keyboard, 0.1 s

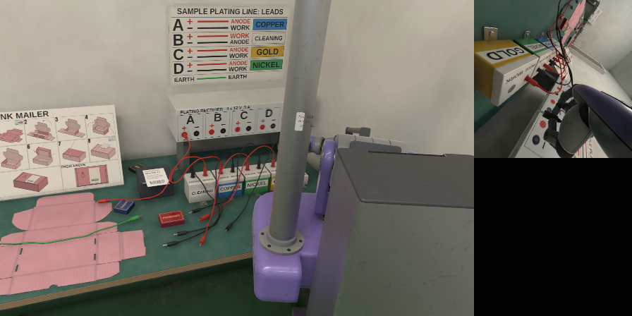R 218 643 1371, -38 14 92, -92 2 -38, 0, tips 17 37 104, 20 57 103, 7 33 70, -8 29 64, -17 31 56. Base. Camera 819, 3 47 88, 100 -5 0

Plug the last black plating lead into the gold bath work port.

-
